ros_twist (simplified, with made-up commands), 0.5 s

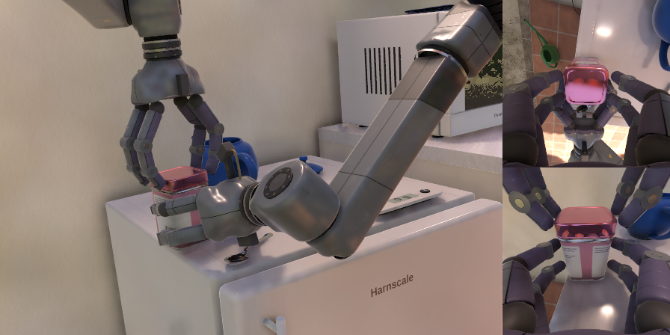R 709 204 901, 95 16 -26, 16 -99 0, 81, tips 22 -51 176, 22 49 176, -22 49 176, -22 -49 176. L 730 207 971, 0 0 -100, 17 -99 0, 81, tips 22 51 176, 22 -49 176, -22 -49 176, -22 49 176. Camera -113 542 1178, 85 -47 -23, -51 -86 -9

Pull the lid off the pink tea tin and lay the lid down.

right_twist: {linear: {x: 0.018, y: 0.003, z: -0.001}, angular: {x: 0.00, y: 0.00, z: 0.01}}
right_gripper: {position: 0.082}
right_thumb: {thumb_x: 0.000, thumb_y: -0.017, thumb_z: 0.002}
right_index: {index_x: 0.000, index_y: 0.025, index_z: 0.004}
right_middle: {middle_x: 0.000, middle_y: 0.025, middle_z: 0.004}
right_ring: {ring_x: 0.000, ring_y: -0.025, ring_z: 0.004}
left_twist: {linear: {x: 0.000, y: 0.000, z: -0.010}, angular: {x: 0.00, y: 0.00, z: 0.00}}
left_gripper: {position: 0.082}
left_thumb: {thumb_x: 0.000, thumb_y: 0.017, thumb_z: 0.003}
left_index: {index_x: 0.000, index_y: -0.026, index_z: 0.004}
left_middle: {middle_x: 0.000, middle_y: -0.026, middle_z: 0.004}
left_ring: {ring_x: 0.000, ring_y: 0.025, ring_z: 0.004}
